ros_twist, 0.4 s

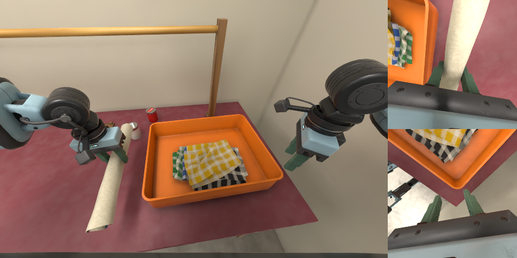R 392 -267 1008, -1 1 -100, 87 -49 -1, 50. L 422 250 945, 0 -9 -100, -16 98 -9, 37. Base. Head 0 45. Camera 194 0 1316, 71 0 -70, 0 -100 0

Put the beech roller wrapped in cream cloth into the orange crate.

right_twist: {linear: {x: 0.000, y: 0.000, z: 0.000}, angular: {x: 0.00, y: 0.00, z: 0.00}}
right_gripper: {position: 0.050}
left_twist: {linear: {x: 0.047, y: -0.061, z: 0.022}, angular: {x: 0.01, y: -0.02, z: 0.53}}
left_gripper: {position: 0.031}
cmd_vel: {linear: {x: 0.000, y: 0.000}, angular: {z: 0.000}}
head: {pan: 0.00, tilt: 0.00}
